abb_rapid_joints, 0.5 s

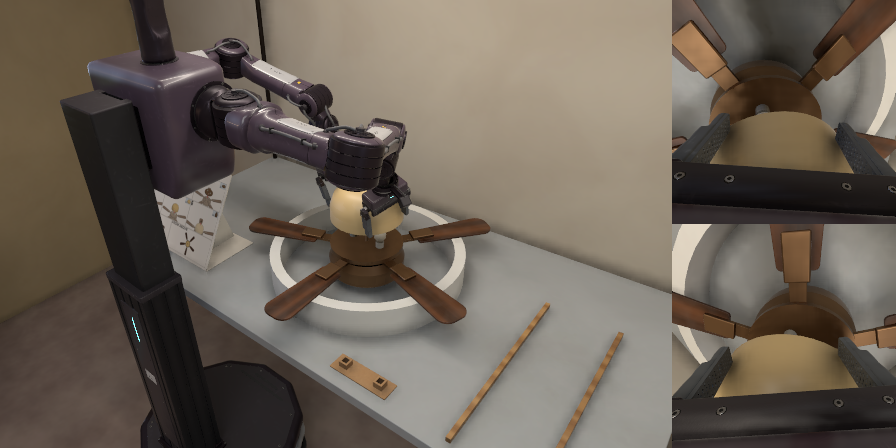R joints 93 94 -109 122 -60 -9 40, 393 -368 223, 26 12 -96, -93 28 -22, 110. L joints 92 -10 -108 76 -59 -2 70, 451 -183 220, 15 -22 -96, 94 -28 21, 110. Torso joints 807. Base. Camera -551 -1049 944, 63 57 -53, 65 -76 -4
T_ROB_R: MoveAbsJ [92.6,94.0,-108.6,122.0,-59.5,-9.2,39.7], vmax, fine, tool0;
T_ROB_R: g_MoveTo 110.0;
T_ROB_L: MoveAbsJ [92.0,-9.8,-107.6,76.4,-59.4,-2.3,69.6], vmax, fine, tool0;
T_ROB_L: g_MoveTo 110.0;
Set_torso [806.9];
Set_base [0.0,0.0,0.0];

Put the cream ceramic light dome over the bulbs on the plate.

T_ROB_R: MoveAbsJ [86.2,90.2,-113.0,118.1,-47.4,-10.4,36.5], vmax, fine, tool0;
T_ROB_L: MoveAbsJ [85.9,-11.1,-110.9,72.9,-53.0,-5.3,66.7], vmax, fine, tool0;
Set_base [0.0,-0.1,0.0];
